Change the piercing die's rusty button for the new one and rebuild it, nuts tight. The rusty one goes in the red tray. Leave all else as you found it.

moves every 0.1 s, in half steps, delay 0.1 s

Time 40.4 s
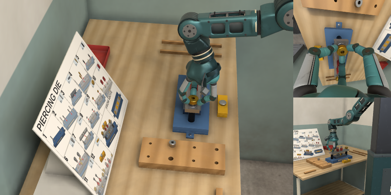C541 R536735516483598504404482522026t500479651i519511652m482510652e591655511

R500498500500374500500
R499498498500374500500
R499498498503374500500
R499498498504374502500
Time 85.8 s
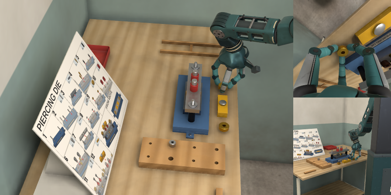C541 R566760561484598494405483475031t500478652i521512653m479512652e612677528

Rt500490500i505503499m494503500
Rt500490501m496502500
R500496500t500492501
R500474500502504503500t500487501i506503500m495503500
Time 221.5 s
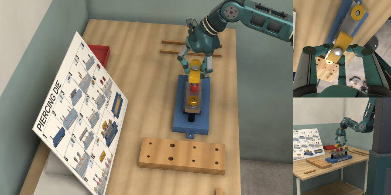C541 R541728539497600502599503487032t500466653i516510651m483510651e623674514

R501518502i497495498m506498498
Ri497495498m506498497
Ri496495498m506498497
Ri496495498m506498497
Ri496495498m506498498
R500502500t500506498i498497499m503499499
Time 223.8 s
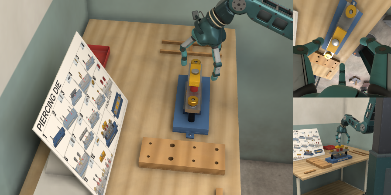C541 R548717538497600503599503487117t500433653i558533653m442533653e628676513

R570442492t500482499i516509500m485509499
R561448493t500489500
R544464496t500495500
R520484498
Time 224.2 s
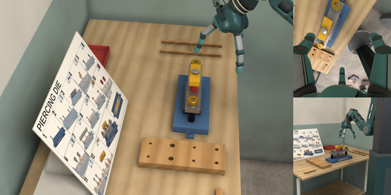C541 R561706536497600503599504487148t500416653i574542653m427542652e635678511

hold
hold
hold
hold
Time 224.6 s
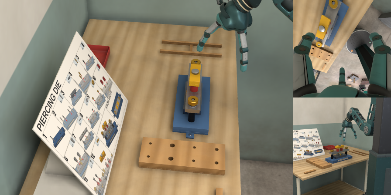C541 R561706536497600503599503487148t500416653i573542653m427542652e635678511

hold
hold
hold
hold
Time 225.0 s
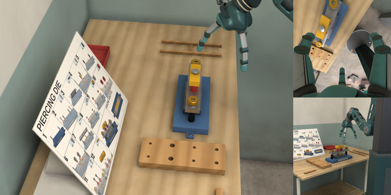C541 R561706536498600503599503487148t500416653i573542653m427542652e635678511

hold
hold
hold
hold
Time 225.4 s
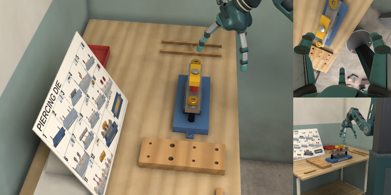C541 R561706536498600503599503487148t500416653i573542653m427542652e635678511

done
